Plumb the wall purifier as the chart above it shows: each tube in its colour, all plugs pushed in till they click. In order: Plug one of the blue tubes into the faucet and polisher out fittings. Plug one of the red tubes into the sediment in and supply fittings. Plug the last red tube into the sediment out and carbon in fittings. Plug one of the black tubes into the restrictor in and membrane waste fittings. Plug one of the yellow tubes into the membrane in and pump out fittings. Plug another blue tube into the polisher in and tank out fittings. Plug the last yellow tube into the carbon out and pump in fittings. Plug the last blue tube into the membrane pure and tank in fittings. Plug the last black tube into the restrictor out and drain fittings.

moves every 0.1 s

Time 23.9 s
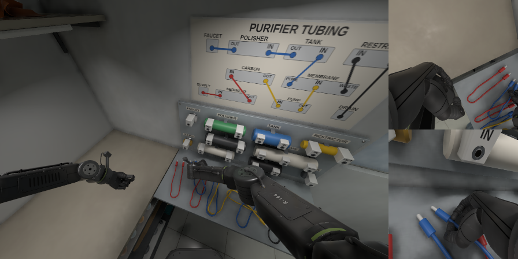C543 R508686360475592531581502558001t515527591i516546592m505537562r492534556l482533550e547602293 L432649320592539508540409485015t514480591i514442591m505463562r491467556l482467550e377562259 E500544

R498495492t500505499
R493490482500500501500t500505500
R491484474500500508500t500505499
R490480470501501518500t500505499e546505496
R493476472501502528500t500505499e558513486 L508501497496497497500
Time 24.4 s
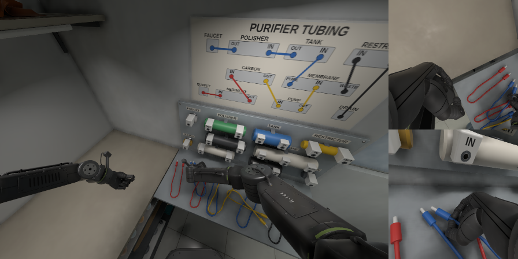C543 R506683354472591531581506558000t515533591i515550592m505537562r492534556l482533550e555601294 L432649320592539508540409485015t514480591i514442591m505463562r491467556l482467550e378562259 E500544

R496473477501503534500e561520474 L518505494490493492500
R499470483500503537500t500505499e557523466 L528508491484488487500
R500468488500504538500t500505499e549524459 L534511488479485483500
R502465492500504538500t500506499e541524456 L538513487477484481500
R503463495499505538500t501509494i501490495m500500499r500500499l500500499e533523454 L540513486476483480500
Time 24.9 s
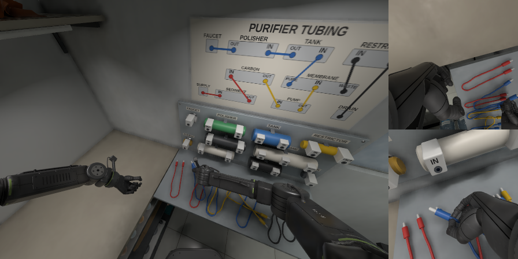C543 R502670346432565533570547554000t514536592i515552593m505537562r492534556l482533550e576610281 L442652317596525516523403511015t514480591i514442591m505463562r491467556l482467550e380566264 E500544

R505461497498506538500t504519484i504479486m500500497r500500497l500500498e526522455 L541513486475483480500e510528508
R507459499498506538500t507527473i507472475e520518459 L541513486475483480500e510533503
R508456500497507538500t507528472i507472475m500500497l501500498 L541513486475483480500e510537497
R509454501496507537500m500500497r500500498l501501498 L541512486475482480500e511539494
R509451500495508537500r500500498e516503478 L542512486475482480500e513540492
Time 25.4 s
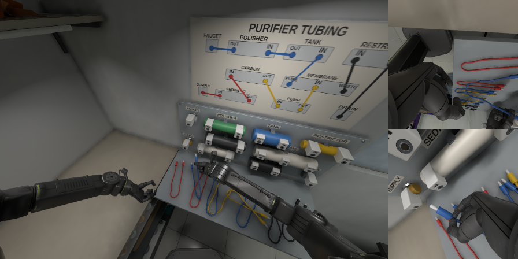C543 R503654345412529537545576547000t514538591i515551592m505537559r492534553l482533548e586616267 L457656313594508532493410543015t514480591i514442591m505463562r491467556l482467550e384579266 E500544

R509450500493508537500m500500497r500500498l500500498e514503480 L542512486476482480500e514541489
R510447498492508537500t507526474r500500498l500500498e509506477 L542512485476482479500e516543486
R510445496492508536500m500500498r500500498e507505479 L541512485476482479500e518544482
R510443493491508536500m500500498r500500498l500500498e502508475 L541512485475483480500e521544479
R510442489490508536500i507471476m500500498r500500498e496511472 L542512485475483480500e524545475
